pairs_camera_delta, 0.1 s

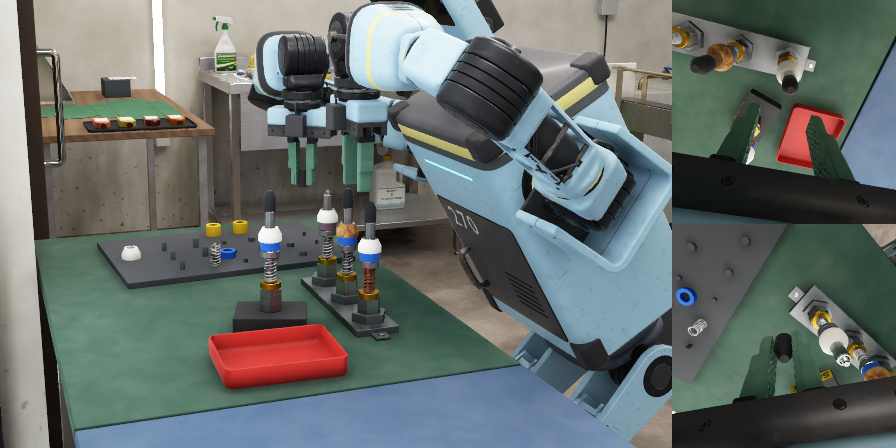R -57 -81 1662, 0 97 25, 96 7 -28, 16. L 31 -66 1421, -1 97 25, 35 24 -91, 46. Base. Camera 531, 1 -97 -25

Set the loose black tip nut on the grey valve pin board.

R: position x=-26 y=+21 z=+38 rotation rx=+0.3 ry=+15.1 rz=+4.4 grip=-16 | L: position x=-12 y=-11 z=+54 rotation rx=+0.2 ry=+0.0 rz=+0.1 grip=-3 | base forward=+0 left=+0 turn_left=+0.0
